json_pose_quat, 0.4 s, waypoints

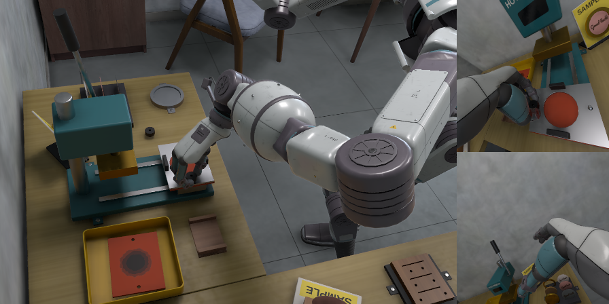R 717 -93 431, 22 89 -40, 96 -12 25, 119, tips 21 -14 152, 30 130 154, 6 130 155. L 620 308 84, -1 1 -100, -71 -70 0, 18, tips 23 -36 153, 34 -75 154, 8 -74 154. Camera 621 1085 1017, -7 -68 -73, -100 1 9
{"right": {"position": [0.717, -0.093, 0.431], "rotation": [0.274, -0.583, -0.602, -0.472], "gripper": 0.119, "thumb": [0.021, -0.014, 0.152], "index": [0.030, 0.130, 0.154], "middle": [0.006, 0.130, 0.155]}, "left": {"position": [0.620, 0.308, 0.084], "rotation": [0.002, -0.922, 0.386, 0.007], "gripper": 0.018, "thumb": [0.023, -0.036, 0.153], "index": [0.034, -0.075, 0.154], "middle": [0.008, -0.074, 0.154]}}

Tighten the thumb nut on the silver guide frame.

{"right": {"position": [0.716, -0.093, 0.431]}, "left": {"position": [0.621, 0.308, 0.085], "rotation": [0.000, -0.745, 0.667, 0.004], "gripper": 0.003, "thumb": [0.024, -0.062, 0.145], "index": [0.032, -0.062, 0.150], "middle": [0.008, -0.063, 0.149]}}
